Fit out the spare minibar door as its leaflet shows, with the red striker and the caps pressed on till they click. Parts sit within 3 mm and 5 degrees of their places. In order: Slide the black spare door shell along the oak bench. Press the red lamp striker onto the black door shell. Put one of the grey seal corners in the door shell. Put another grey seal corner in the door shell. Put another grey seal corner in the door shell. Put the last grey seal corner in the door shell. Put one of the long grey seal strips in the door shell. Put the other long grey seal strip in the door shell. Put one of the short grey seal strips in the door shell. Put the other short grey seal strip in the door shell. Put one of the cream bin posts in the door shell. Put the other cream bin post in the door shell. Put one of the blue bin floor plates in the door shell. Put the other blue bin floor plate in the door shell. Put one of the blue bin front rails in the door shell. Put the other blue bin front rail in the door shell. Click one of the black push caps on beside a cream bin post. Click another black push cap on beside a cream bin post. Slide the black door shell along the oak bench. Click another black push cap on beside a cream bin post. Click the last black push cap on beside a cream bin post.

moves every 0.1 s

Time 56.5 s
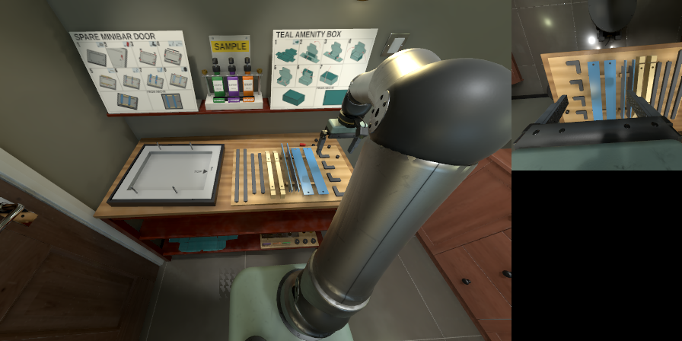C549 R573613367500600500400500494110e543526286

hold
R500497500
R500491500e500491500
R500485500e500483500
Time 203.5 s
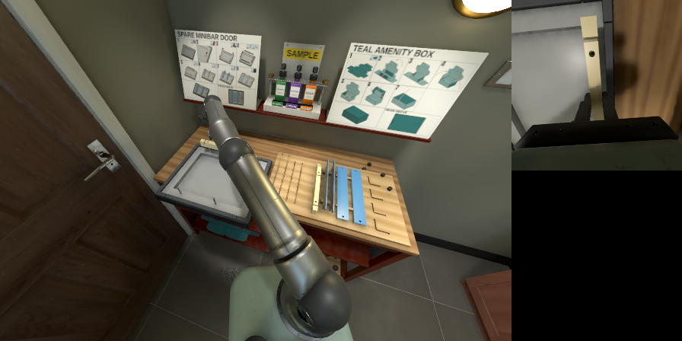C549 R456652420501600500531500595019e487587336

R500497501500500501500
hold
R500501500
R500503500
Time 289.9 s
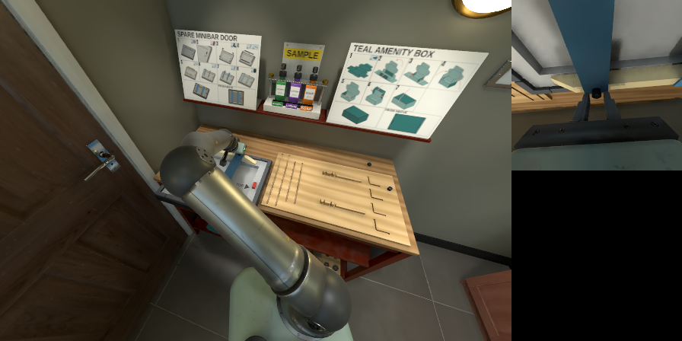C549 R480656414518582555405500531025e470564302

R498491496500498500500
R495484491499495500500
R487486477495488501500
R479493464491480501500
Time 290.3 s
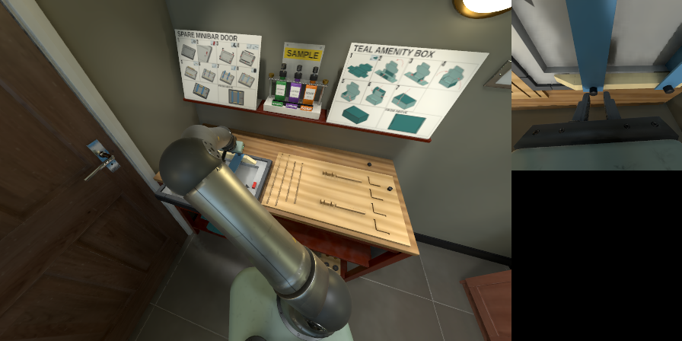C549 R475651406510584553402500517025e474557298

R478496459490476501500
R478499458489474500540
R478500459489472499540
R479501461489472498540e526483499
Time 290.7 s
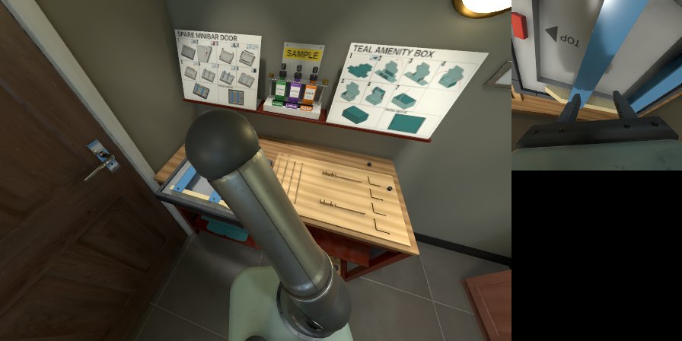C549 R465650388492592539403501477069e489543295

R481501462489473497510e519488500
R481501462489473496500e515492500
R483501463490473495500e510495499
R483502462490473494500
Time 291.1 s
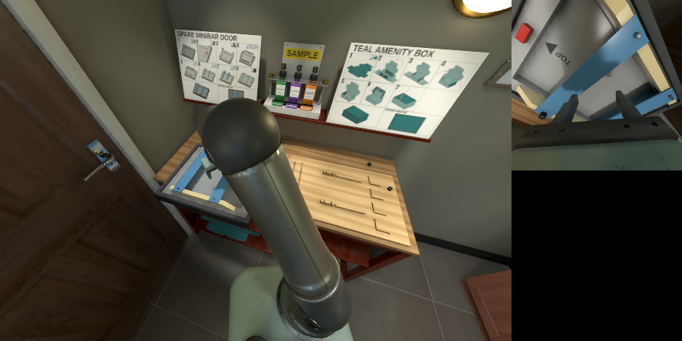C549 R457650371486597519421501439070e496539295

R483502461491473493500
R483501462492473492500
R484502464494476492500
R485503466495479493500
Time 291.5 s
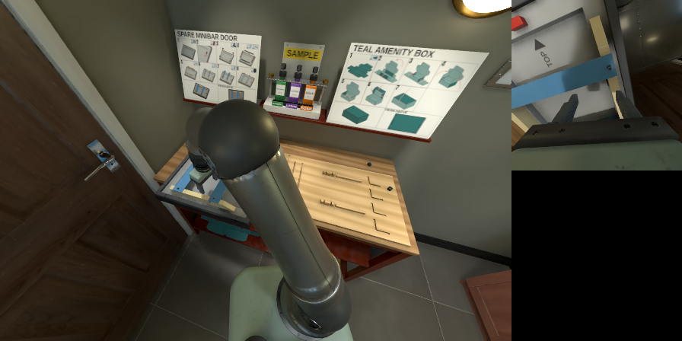C549 R450651355493600505450501413070e495538292

R487503469496482494500
R489504475497486495500
R492506482498491496500
R495506489499495498500
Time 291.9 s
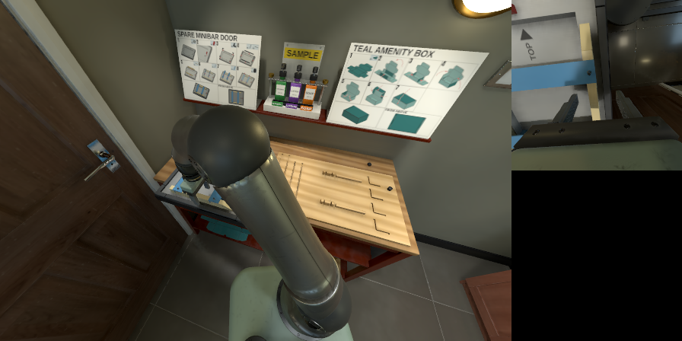C549 R446653345499600500467500406070e492539290

R498503494
R499501498500499500500
hold
R500500501
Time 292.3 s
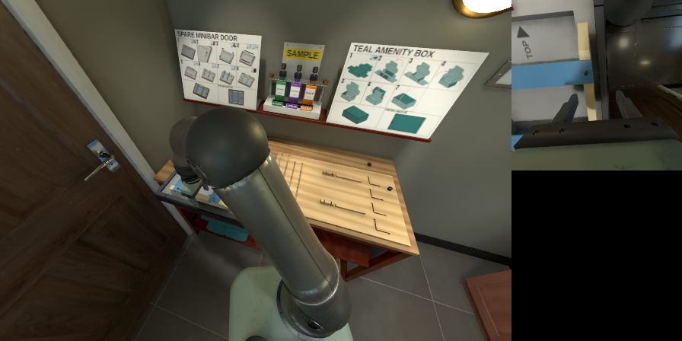C549 R445653344500600500469500405070e492539290

hold
hold
hold
R500508500
R500518500
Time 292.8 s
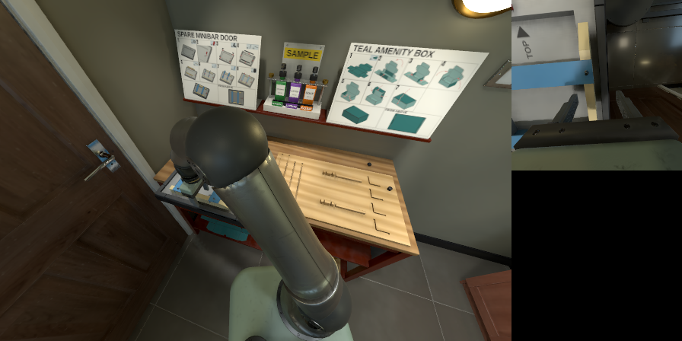C549 R445654344500600500469500405070e491539290

R500527501
R501530501e485513508
R501528500
R500523500
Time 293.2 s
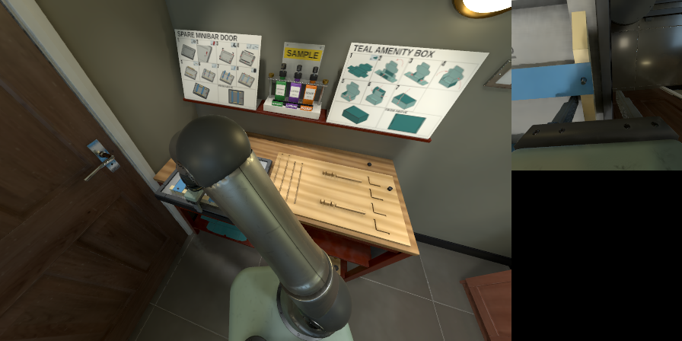C549 R446666344500600500469500405070e486545294

R500516500
R500510500
R500504500
hold
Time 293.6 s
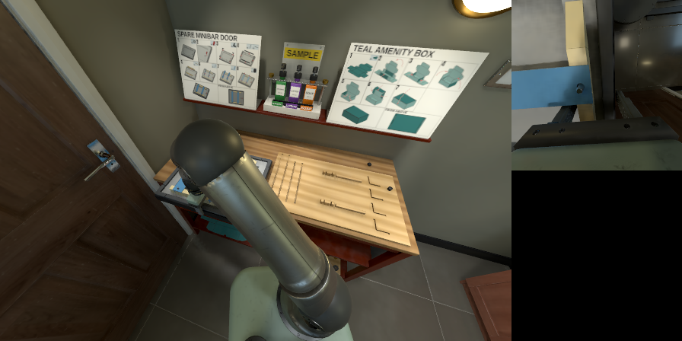C549 R446672344500600500469500405070e484547296

R500500500500501500460
R500500500500501500460
R500500501500500500460
R500500501500500500490
R500500501500500500490
R500500504500500500490
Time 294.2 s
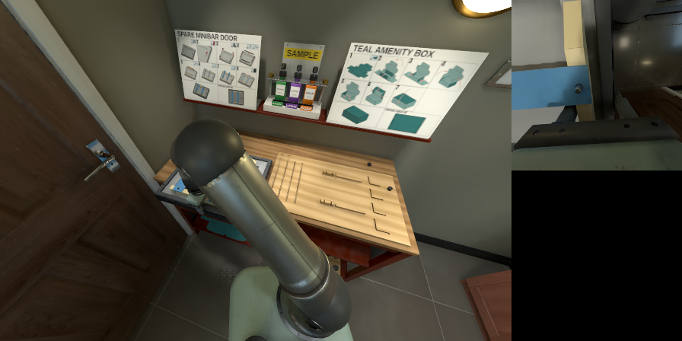C549 R445672344500600500469500405061e484547296

R500500509
R500500515
R500500520
R500500524
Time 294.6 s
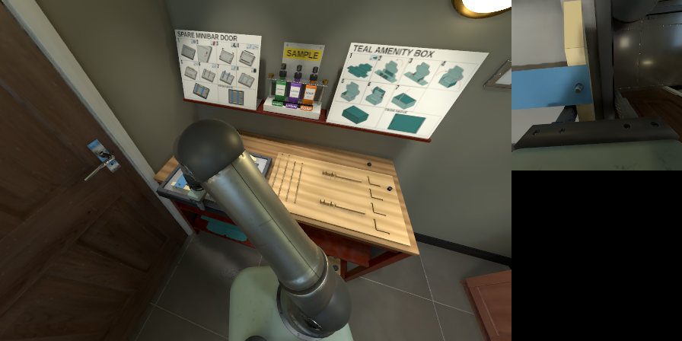C549 R445672350500600499468499405061e483549299

R500500528501499500500
R500500530
R499500531
R499500530
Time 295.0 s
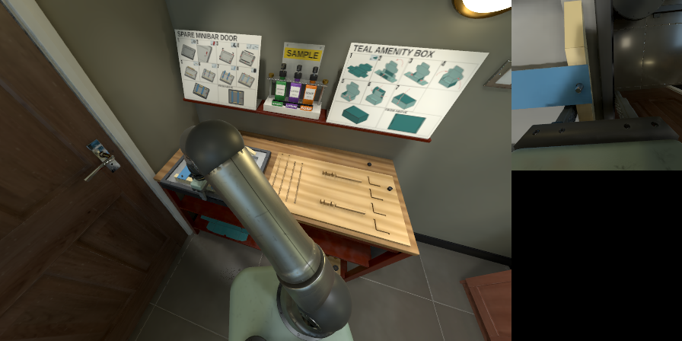C549 R445672363501600499469499405061e483553306

R500500528
R500500523
R500500519
R499500514
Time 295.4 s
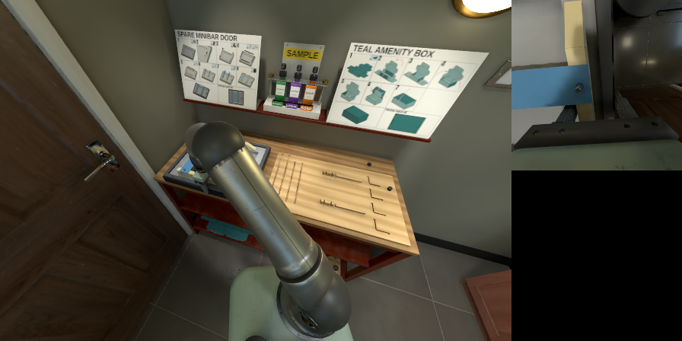C549 R445672372501600499469499405061e483558312

R500500510501499501500
R500500505
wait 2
R500500501
R500500500500500500510
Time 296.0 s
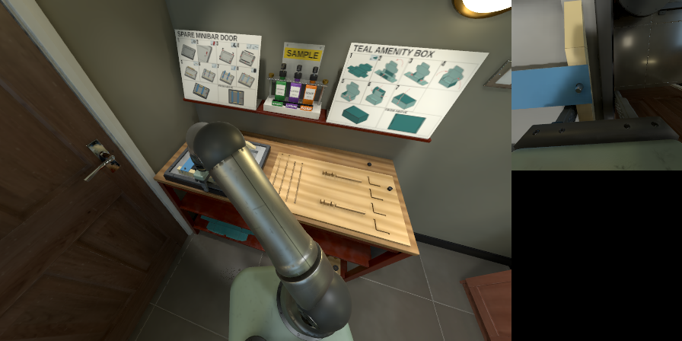C549 R445672373500600499469499405061e483559313

R500500500500500500509
hold
hold
R500498499
R500488499
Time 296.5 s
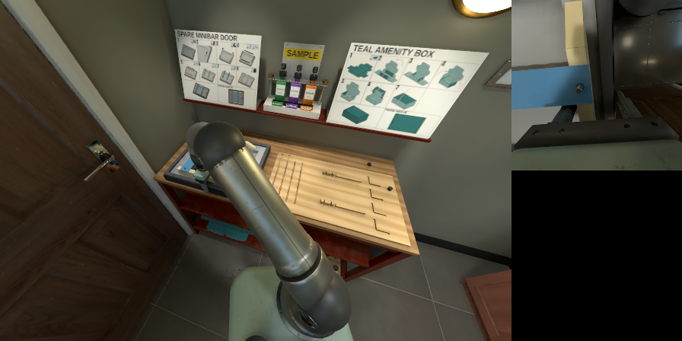C549 R445672373500600499469499405070e483559312

R501476500
R507465501500501500500e509483489
R516461503500502501500e515478487
R535471505501505503500
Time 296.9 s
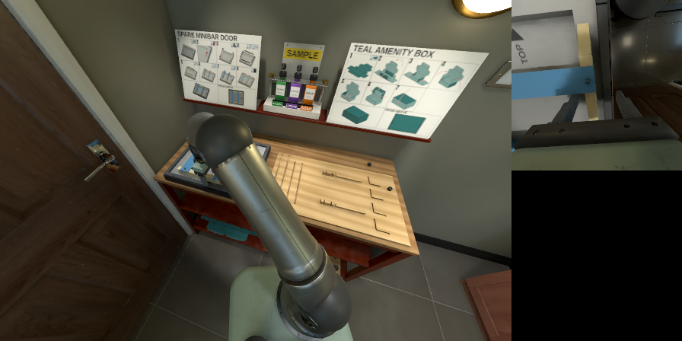C549 R447660374500600499468499405070e488551308

R555485509501508503500
R562491511502509504500
R560496510502509505500
R561497510502510505500
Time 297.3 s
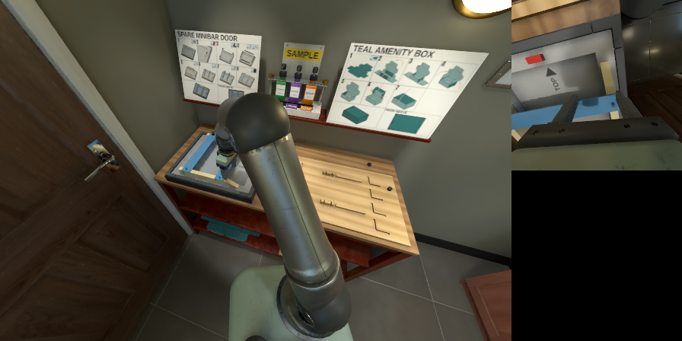C549 R474653378493600503456499410070e503542307

R561498511503511505500
R561499510503511505500e529490499
R562499510503511505462e527493500
R562499511504512505500
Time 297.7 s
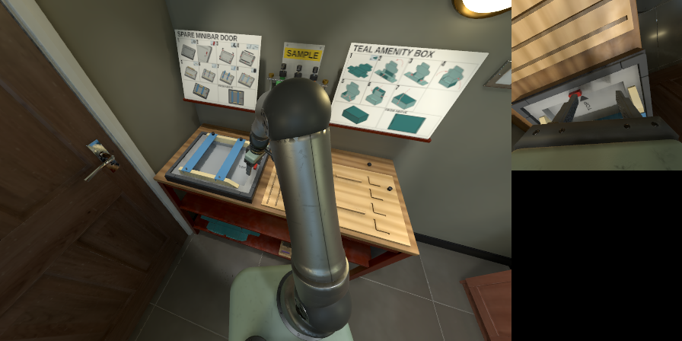C549 R501652383486598510441499419062e517537307

R561499512505512505500
R561500512505512505500
R561500511505513505500
R562499511505513505500
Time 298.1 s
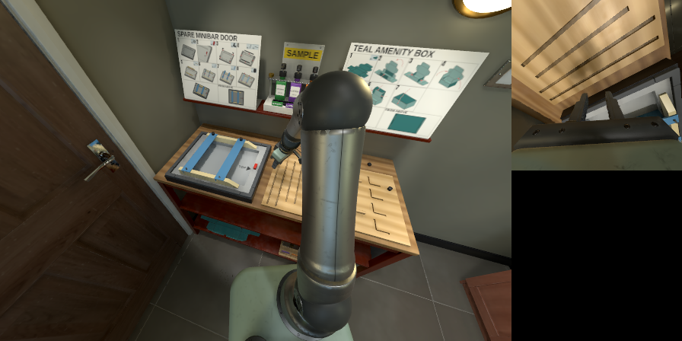C549 R529652388481596520427500432032e530536308

R562499512506513505500
R562500512506513504500
R563500511506513504500e526505506
R562499512507513504500
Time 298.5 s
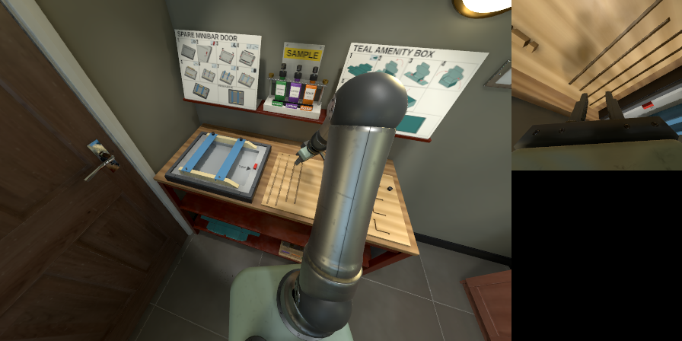C549 R557652393479592533415499448032e543538311

R562499512507513503500
R563499510507513502500
R563499510507513502500
R563499507507513502500
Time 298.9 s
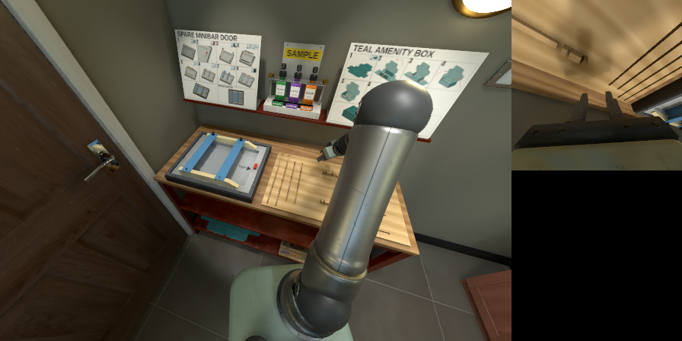C549 R581651397482588545407500463032e557542313

R564499504507513502500
R564499500507513502500e528511501
R564500498507512501500e528512500
R564501496507512500500e530513499
